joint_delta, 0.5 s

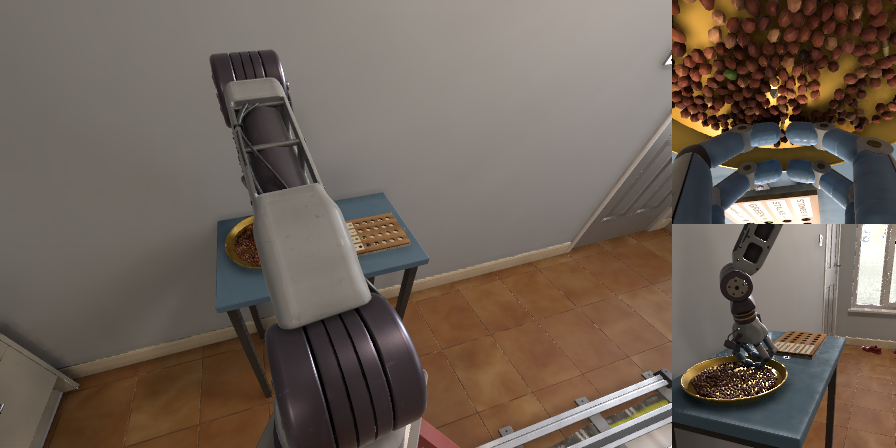R joints 48 64 86 -31 39 40, 557 -504 14, -29 -17 -94, 47 -88 1, 3, tips 18 -10 131, 18 10 130, -18 9 130, -18 -10 130. Torso joints 528. Head -69 42. Camera 173 112 707, 27 -70 -66, -93 -36 0

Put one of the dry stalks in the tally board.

R498509494494500507500t500500500i500500500m500500500r500500500
